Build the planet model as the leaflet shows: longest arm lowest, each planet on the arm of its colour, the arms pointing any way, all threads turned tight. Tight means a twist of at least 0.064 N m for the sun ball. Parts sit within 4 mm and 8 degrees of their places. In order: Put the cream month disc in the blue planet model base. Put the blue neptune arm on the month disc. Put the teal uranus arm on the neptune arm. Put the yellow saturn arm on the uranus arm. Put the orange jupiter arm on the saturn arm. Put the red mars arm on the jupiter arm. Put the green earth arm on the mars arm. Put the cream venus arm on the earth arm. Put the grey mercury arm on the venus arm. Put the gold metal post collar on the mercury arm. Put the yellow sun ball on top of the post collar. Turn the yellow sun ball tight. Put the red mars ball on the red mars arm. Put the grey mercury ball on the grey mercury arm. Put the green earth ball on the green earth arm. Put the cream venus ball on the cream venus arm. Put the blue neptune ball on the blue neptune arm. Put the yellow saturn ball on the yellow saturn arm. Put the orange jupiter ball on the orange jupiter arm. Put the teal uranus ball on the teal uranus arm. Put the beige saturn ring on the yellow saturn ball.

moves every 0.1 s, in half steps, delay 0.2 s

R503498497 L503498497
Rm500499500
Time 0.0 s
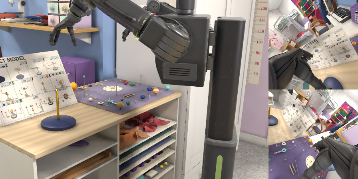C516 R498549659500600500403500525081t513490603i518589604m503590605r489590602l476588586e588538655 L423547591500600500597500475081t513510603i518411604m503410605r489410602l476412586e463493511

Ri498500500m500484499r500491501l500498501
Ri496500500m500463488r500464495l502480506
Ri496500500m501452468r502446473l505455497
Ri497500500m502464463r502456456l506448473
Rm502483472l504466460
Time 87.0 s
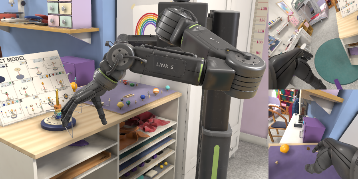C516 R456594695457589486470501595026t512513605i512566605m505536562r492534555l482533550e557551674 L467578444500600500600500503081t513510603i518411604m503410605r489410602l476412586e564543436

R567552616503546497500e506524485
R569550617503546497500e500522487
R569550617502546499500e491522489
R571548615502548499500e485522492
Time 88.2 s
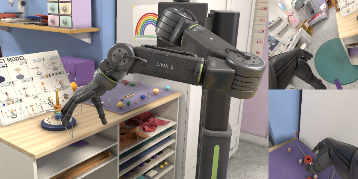C516 R487616747459590516538501592026t512513605i512566605m505536562r492534555l482533550e553560670 L467578444500600500600500503081t513510603i518411604m503410605r489410602l476412586e564543436

hold
hold
hold
R496512501
R493524504
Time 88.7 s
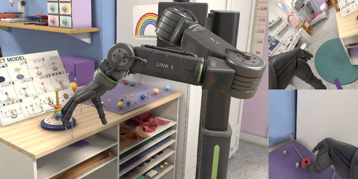C516 R488617749460590518541500591026t512513605i512566605m505536562r492534555l482533550e551561670 L467578444500600500600500503081t513510603i518411604m503410605r489410602l476412586e564543436

R488538505
R487542503t500503500i500497500
R488540502t500505500i500495500
R493532501t500505500i500495500
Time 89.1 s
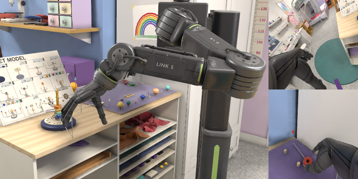C516 R487621750460590518541500591026t512513605i512566605m505536562r492534555l482533550e548562669 L467578444500600500600500503081t513510603i518411604m503410605r489410602l476412586e564543436

Rt500505500i500494500
Rt500505500i500494500
Ri500494500
Rt501500500i500494500
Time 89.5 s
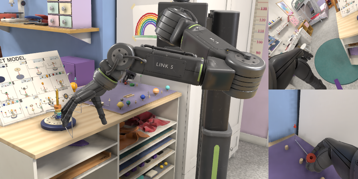C516 R486626750460590518541500591018t512518605i513560606m505536562r492534555l482533550e543565667 L467578444500600500600500503081t513510603i518411604m503410605r489410602l476412586e564543436

Rt501505499i501494499
Rt501512497i502488496m501500498r500500498l500500498
Rt501518495i502484495m501500497
Ri502485495r500500497
Rt501518495i502484495m500500497l501500498
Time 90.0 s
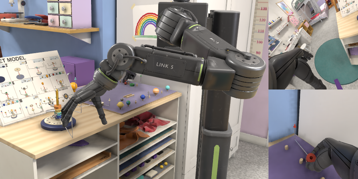C516 R486626750460590518541500591015t513519605i513557606m505536562r492534555l482533549e543565667 L467578444500600500600500503081t513510603i518411604m503410605r489410602l476412586e564543436

Rt501512497i502489497m500500497r500500498
Rt500507499i500493499r500500498l501500498
Rm500500497r500500498l500500498
Rr499500498
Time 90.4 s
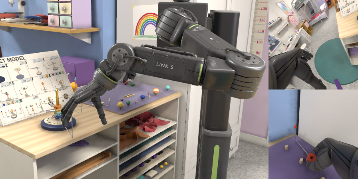C516 R486626750460590518541500591014t513520604i513557605m506536558r492534552l483533547e543565667 L467578444500600500600500503081t513510603i518411604m503410605r489410602l476412586e564543436

Rm500501498r499501498
R502500499
R502494499
R500482497500498500500i502492498r500501499l500501499
R495466488500492500500
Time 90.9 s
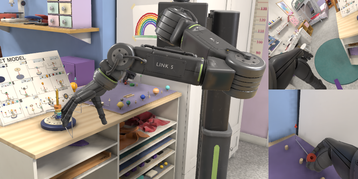C516 R486626750460590518541500591015t512520605i512557606m506537554r491534549l482533545e543565667 L467578444500600500600500503081t513510603i518411604m503410605r489410602l476412586e564543436

R487452472500484500500
R475446445499476498500
R463444419499470498500t501510498i501491498l500501499e563476510
R454448395499466498500t501512497i501489497m500501499r500501499e560478507
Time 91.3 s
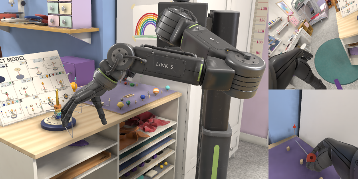C516 R485622748459590517538500593015t512520605i513557606m506537554r492535548l482534544e547563668 L467578444500600500600500503081t513510603i518411604m503410605r489410602l476412586e564543436

R447456378500462500500t501514497i501488497e552482503
R443460370498462501500t501515496i501486496e540486501
R440464367498462501500t502516496i502484495r500500499
R443464367497462500500t502517496
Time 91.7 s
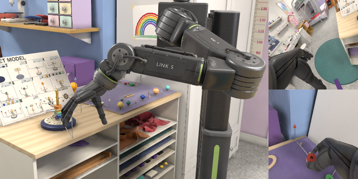C516 R478614734458590510521499598015t512520604i513557606m506538553r492536548l482535543e556560669 L467578444500600500600500504081t513510603i518411604m503410605r489410602l476412586e564543436

R445464366497460500500i503483495
R445462366497460500500t502517495e505492503
R446462365498460501500e498490507
R449458365498460501500e493486511
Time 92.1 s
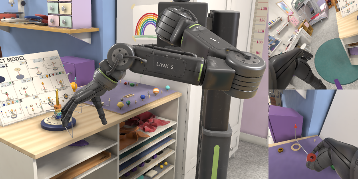C516 R468608712457590501501499600014t513521605i513557605m506538553r492536547l482535543e560559669 L467578444500600500600500504081t513510603i518411604m503410605r489410602l476412586e564543436

R452454365498458501500
R456452367498456501500
R456450367498456501500
R458450366498456501500e468490511
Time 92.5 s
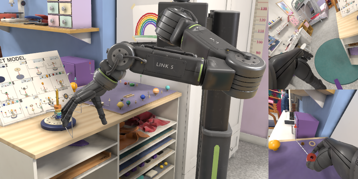C516 R459600688458590490476499597014t513521604i513557606m506538553r492536547l482535543e559557671 L467578444500600500600500504081t513510603i518411604m503410605r489410602l476412586e564543436

R458450366498458501500e459494511
R459452364498458501500
R459454364498458501500
R459458364498460501500
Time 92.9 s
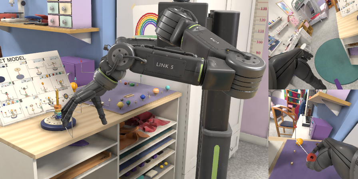C516 R452594669460590482456499590014t513521604i513557606m506538553r492536547l482535543e555557672 L467578444500600500600500503081t513510603i518411604m503410605r489410602l476412586e564543436

R458462363498460501500e425524485
R455466360498460501500e413510490
R454468358498460501500e403496493
R454472361498462501500e396488491
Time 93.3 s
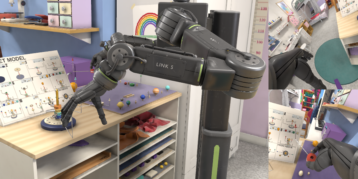C516 R446587647465590474438499578014t513521604i513557606m506538553r492536547l482535543e545560670 L467578444500600500600500503081t513510603i518411604m503410605r489410602l476412586e564543436

R454474361497462500500e393484485
R452478362497460500500e390480478
R451480361500456500500e389484468
R449484362500454500500e393496454
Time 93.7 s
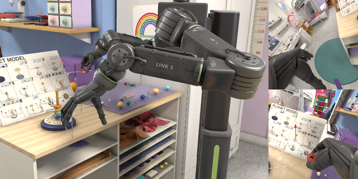C516 R437582621472590466421499562014t513521604i513557606m506538553r492536547l482535543e524559668 L467578444500600500600500503081t513510603i518411604m503410605r489410602l476412586e564543436

R448488364500452500500e400508440
R445494366498450501500e408512431
R443502370498450501500e415512427
R446512380498452501500e424508428
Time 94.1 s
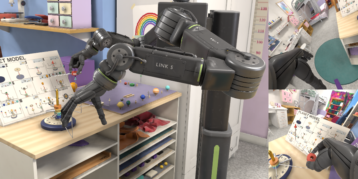C516 R430580602481590461410500543014t513521604i513557606m506538553r492536547l482535543e511559662 L467578444500600500600500504081t513510603i518411604m503410605r489410602l476412586e564543436

R452522394500458500500
R461526413498466501500
R471524438498476501500
R483518462
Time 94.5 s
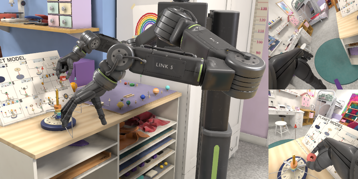C516 R421582582493590457402501518014t513521604i513557606m506538553r492536547l482535543e498561651 L467578444500600500600500504081t513510603i518411604m503410605r489410602l476412586e564543436

R493508482500494503500
Rt501513497i501486496m500500499
R500500500t501508498i501491497
Rt501507499i501492498
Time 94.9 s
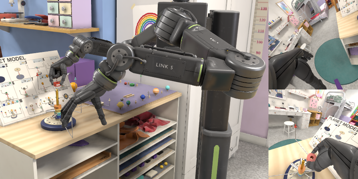C516 R417586573497590456400501507014t513521604i513557606m506538553r492536547l482535543e494562645 L467578444500600500600500504081t513510603i518411604m503410605r489410602l476412586e565543436

Rm500500501
Rr500500501
hold
R503498497
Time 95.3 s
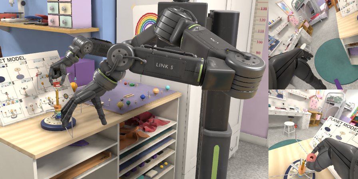C516 R417586573497590456400500507015t513520605i513557605m506538552r492536547l482535543e494562645 L467578444500600500600500504081t513510603i518411604m503410605r489410602l476412586e565543436

R505500488499500498500
R508500478
R509502474
R509502477497500500500
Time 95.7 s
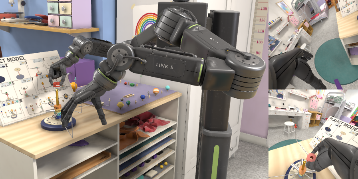C516 R417586572497590456400500507015t513520605i513557605m506538553r492536548l482535543e493562644 L467578444500600500600500503081t513510603i518411604m503410605r489410602l476412586e565543436

R506504485
R505508493
R503514500
R503522500
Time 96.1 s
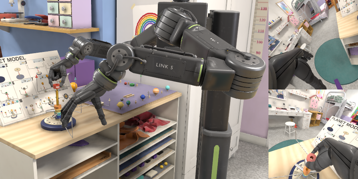C516 R418587568497589455400501507015t513520605i513557605m506538553r492536548l482535543e493563642 L467578444500600500600500503081t513510603i518411604m503410605r489410602l476412586e565543436

R501526502
R503538500
R501556502
R503568503
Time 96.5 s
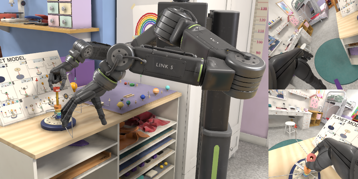C516 R418591568497589455400501507015t513520605i513557605m506538553r492536548l482535543e494565641 L467578444500600500600500503081t513510603i518411604m503410605r489410602l476412586e565543436

R503568503
R504558502e510514494
R503544500
R504528502
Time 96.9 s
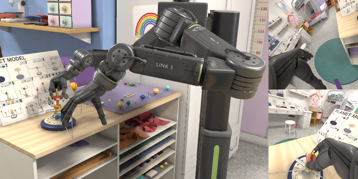C516 R418602568498589455400501507015t513520605i513557605m506538553r492536548l482535543e496569640 L467578444500600500600500503081t513510603i518411604m503410605r489410602l476412586e564543436

hold
R503506503t500509498i501493498l500500501
hold
hold
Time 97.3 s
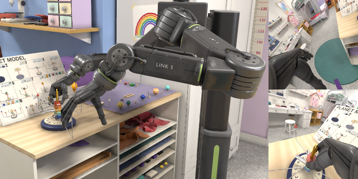C516 R418606568497589455400501507015t513520605i513557605m506538553r492536548l482535543e497569640 L467578444500600500600500503081t513510603i518411604m503410605r489410602l476412586e565542436

R501498502
hold
Re508520485
Re523540468
Re533556452
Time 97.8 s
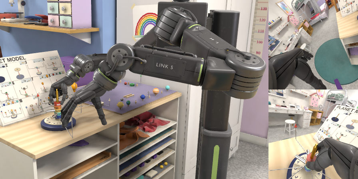C516 R418606568497589455400501507015t513520605i513557605m506538553r492536548l481535544e497570640 L467578444500600500600500503081t513510603i518411604m503410605r489410602l476412586e565542436

R501498502e538560439
Ri501492498e539560431
Rt500511497i501490498l501500499e532548439
Rt500513497i501488497r500500499
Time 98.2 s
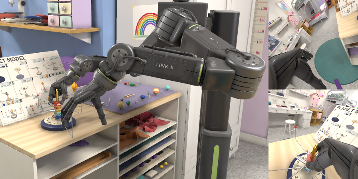C516 R418606568498589455400501507015t513520605i513557605m506538553r492536548l481535544e501577633 L467578444500600500600500503081t513510603i518411604m503410605r489410602l476412586e564543436

Rt501515496i502486496l500500499
Rt501510498i501490498m500500499
Rt501508499i501493499
Rm500499500
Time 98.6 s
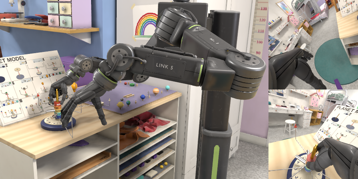C516 R418606568498589455400501507015t512520604i513556605m506538553r492536547l482535543e505583626 L467578444500600500600500503081t513510603i518411604m503410605r489410602l476412586e564543436

Rt500509498l501500501
Rt500505499i500496499m500500501
Rt500501500i500499500m500501500l499500500
Rt500499500i500501500l499500499
Rt500498500i500501500
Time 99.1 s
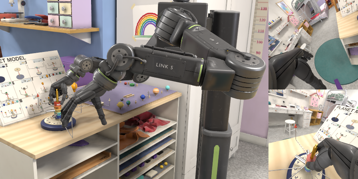C516 R418606568497589455400501507015t513520605i513557606m506537553r492536547l482535543e505583626 L467578444500600500600500503081t513510603i518411604m503410605r489410602l476412586e564543436

Rt500498500i500502500
Rt500498500i500503500
Rt500498500
Rt500499500m500499503r500498502l501499503
Rt500500499m500498506r500498505
Rt500501500m500498506r500498505l501499505
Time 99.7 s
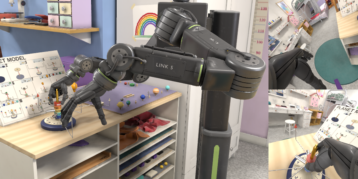C516 R418606568497589455400501507021t512516605i513561606m506538553r492536547l481535542e505583626 L467578444500600500600500503081t513510603i518411604m503410605r489410602l476412586e564543436

R504496505500502500500t500498500i500503500m499500505r500500503l501499502
R508488509500504500500t500497500i500504500m499500504r500500502l500500501
R512482521500510500500r500500502l500500501
R522480539500516500500l500500502
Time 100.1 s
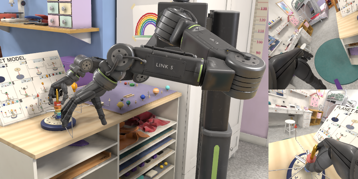C516 R418606568497589455400501507020t512516605i513562606m506536559r492534552l482533547e505583626 L467578444500600500600500503081t513510603i518411604m503410605r489410602l476412586e564543436

R533486561500520500500r500500502
R544494583500524500500
R554502601500528500500l500500501
R563506615500530500500r500500501
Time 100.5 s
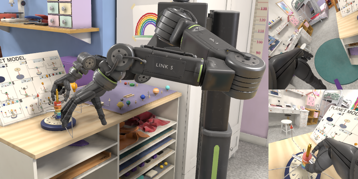C516 R421603573494589455401501515025t512514604i513565606m505536562r492534554l482533548e509584629 L467578444500600500600500503081t513510603i518411604m503410605r489410602l476412586e564543436

R566508622500532500500
R568510628502532499500l501500501
R570512629502532499500
R571512628502534499500
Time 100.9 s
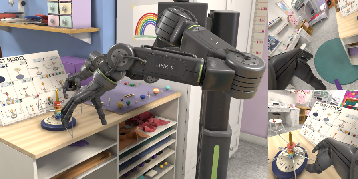C516 R430604590487589457405501531025t512513604i513565606m505536562r492534555l482533549e522586638 L467578444500600500600500503081t513510603i518411604m503410605r489410602l476412586e564543436

R571510628500534500500
R573510627500536500500e600468554
R573510627500536500500e599462550
R573510627502536499500e597460541
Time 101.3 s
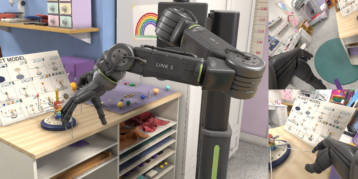C516 R441606611479589460412501548025t512513604i513565606m505536562r492534556l482533550e538584647 L467578444500600500600500503081t513510603i518411604m503410605r489410602l476412586e564543436

R571510628502536499500
R571510628502536499500
R570512627501536502500t500499500i500501500
R568514628503536500500
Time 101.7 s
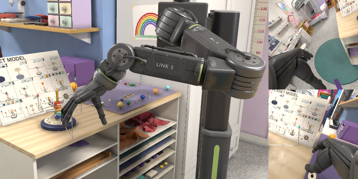C516 R453607634471589465425501566025t512513604i513565606m505536562r492534556l482533550e558576655 L467578444500600500600500503081t513510603i518411604m503410605r489410602l476412586e564543436

R568516628503538500500
R570518629502538499500t500499500e567474496
R567518629502538499500e559476492
R567520629502538499500e550480492
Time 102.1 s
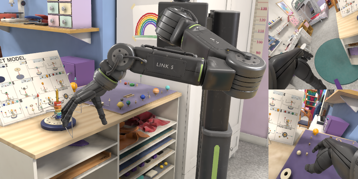C516 R464609655464589472440501580026t512513604i513566606m505536562r492534556l482533550e571571655 L467578444500600500600500503081t513510603i518411604m503410605r489410602l476412586e564543436

R565520631502538499500e541486489
R565520631503538500500e534490487
R565518631502538499500
R565516631502540499500
